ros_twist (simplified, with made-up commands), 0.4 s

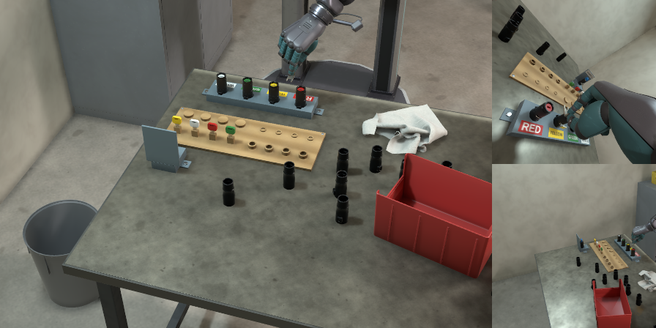R 683 48 98, 11 -30 -95, 91 -36 22, 0, tips 17 47 119, 21 58 121, 5 30 74, -8 31 75, -17 31 66. Base. Camera 2237 465 1192, -71 -25 -66, -31 95 -3

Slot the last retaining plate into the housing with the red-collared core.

twist: {linear: {x: -0.054, y: 0.061, z: -0.103}, angular: {x: -0.01, y: -0.03, z: 0.04}}
gripper: {position: 0.000}
thumb: {thumb_x: 0.000, thumb_y: 0.000, thumb_z: 0.000}
index: {index_x: 0.000, index_y: 0.000, index_z: 0.000}
middle: {middle_x: 0.000, middle_y: 0.000, middle_z: 0.000}
ring: {ring_x: 0.000, ring_y: 0.000, ring_z: 0.000}
little: {little_x: 0.000, little_y: 0.000, little_z: 0.000}
cmd_vel: {linear: {x: 0.000, y: 0.000}, angular: {z: 0.000}}
